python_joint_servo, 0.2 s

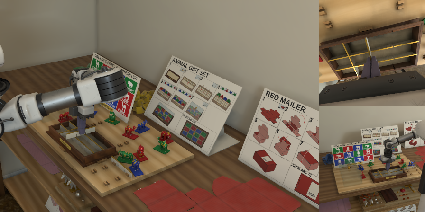R joints 36 108 -102 121 -77 71 79, 618 153 77, -5 -1 -100, 1 -100 1, 2. Torso joints 607. Base. Camera -77 -1132 913, 58 68 -44, 78 -62 5
arm.servo_j([0.636, 1.890, -1.782, 2.105, -1.345, 1.248, 1.380])
arm.gripper.move(0.002)
torso.move(0.607)
base.move(0.000, 0.000, 0.000)

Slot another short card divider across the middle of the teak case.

arm.servo_j([0.634, 1.887, -1.791, 2.110, -1.360, 1.239, 1.388])
arm.gripper.move(0.000)
